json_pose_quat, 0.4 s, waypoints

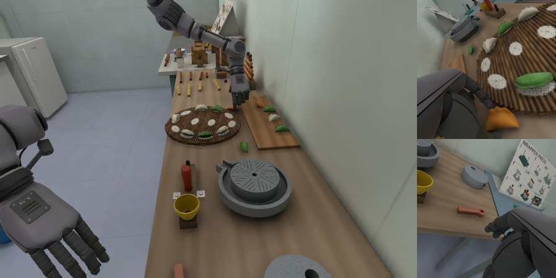R 342 -292 108, 0 0 -100, 100 0 0, 96, tips 15 -12 123, 26 105 124, 5 106 125, -16 106 122, -40 102 103. L 308 516 25, 0 0 -100, -54 84 0, 22, tips 15 -20 124, 23 -72 126, 5 -43 74, -11 -40 66, -27 -38 60. Base. Camera 677 -385 483, -42 73 -54, 88 47 -4
{"right": {"position": [0.342, -0.292, 0.108], "rotation": [0.000, 0.707, 0.707, 0.000], "gripper": 0.096, "thumb": [0.015, -0.012, 0.123], "index": [0.026, 0.105, 0.124], "middle": [0.005, 0.106, 0.125], "ring": [-0.016, 0.106, 0.122], "little": [-0.040, 0.102, 0.103]}, "left": {"position": [0.308, 0.516, 0.025], "rotation": [0.001, 0.281, -0.960, -0.001], "gripper": 0.022, "thumb": [0.015, -0.020, 0.124], "index": [0.023, -0.072, 0.126], "middle": [0.005, -0.043, 0.074], "ring": [-0.011, -0.040, 0.066], "little": [-0.027, -0.038, 0.060]}, "base": [0.000, 0.000, 0.000]}

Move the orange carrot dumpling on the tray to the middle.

{"right": {"position": [0.342, -0.291, 0.108]}, "left": {"position": [0.309, 0.516, 0.021], "rotation": [0.000, 0.285, -0.959, -0.002], "gripper": 0.005, "thumb": [0.016, -0.030, 0.123], "index": [0.022, -0.061, 0.125], "middle": [0.005, -0.043, 0.073], "ring": [-0.011, -0.040, 0.065], "little": [-0.027, -0.038, 0.059]}}
